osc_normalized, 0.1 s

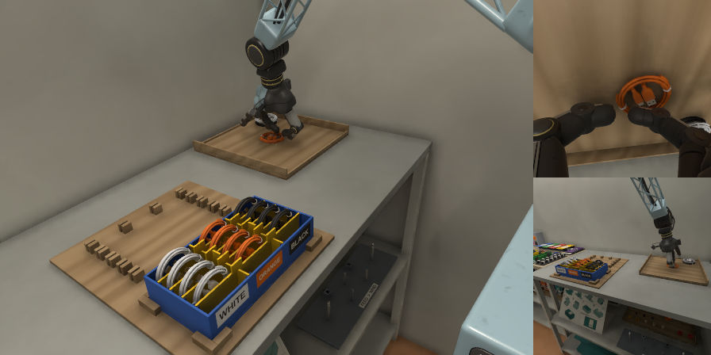R 848 -313 896, 13 -29 -95, 99 5 12, 14, tips 0 -20 158, 30 124 157, 0 17 160, -30 125 157. Base. Camera 136 476 1339, 62 -62 -49, -73 -68 -5

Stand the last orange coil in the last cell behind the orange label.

[0.002, -0.003, -0.025, 0.000, 0.000, 0.000, 0.82, 0.000, 0.000, 0.000, 0.000, 0.000, 0.000, 0.000, 0.000, 0.000, 0.000, 0.000, 0.000, 0.000, 0.000, 0.000]
